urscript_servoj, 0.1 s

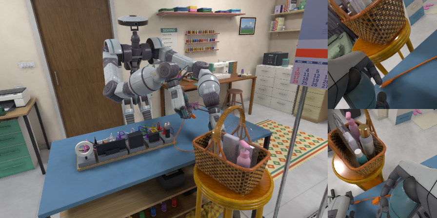R joints 78 13 -39 70 37 -93 89, 911 -16 212, -2 59 -81, 64 -61 -46, 0, tips 24 46 133, 28 67 136, 8 55 82. L joints 89 25 -87 58 61 -43 29, 952 127 20, 0 0 -100, -97 23 0, 9, tips 24 -37 133, 26 -79 135, 9 -54 92. Torso joints 518. Base. Camera 1637 -511 576, -84 40 -35, 45 89 -4
servoj([1.3619, 0.2201, -0.6816, 1.2237, 0.6457, -1.6219, 1.5502]) # right
rq_move(255) # right
set_thumb([0.024, 0.046, 0.133]) # right
set_index([0.028, 0.067, 0.136]) # right
set_middle([0.008, 0.055, 0.082]) # right
servoj([1.5514, 0.4378, -1.5123, 1.0076, 1.0626, -0.7574, 0.5060]) # left
rq_move(236) # left
set_thumb([0.024, -0.037, 0.133]) # left
set_index([0.026, -0.079, 0.135]) # left
set_middle([0.009, -0.054, 0.092]) # left
set_torso([0.518])
set_base([0.000, 0.000, 0.0000])

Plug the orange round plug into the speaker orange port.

rq_move(254) # right
set_thumb([0.024, 0.050, 0.131]) # right
set_index([0.028, 0.062, 0.133]) # right
set_middle([0.009, 0.055, 0.081]) # right
servoj([1.5511, 0.4271, -1.5107, 0.9901, 1.0609, -0.7574, 0.5086]) # left
rq_move(237) # left
set_thumb([0.024, -0.038, 0.133]) # left
set_base([0.000, 0.000, -0.0001])
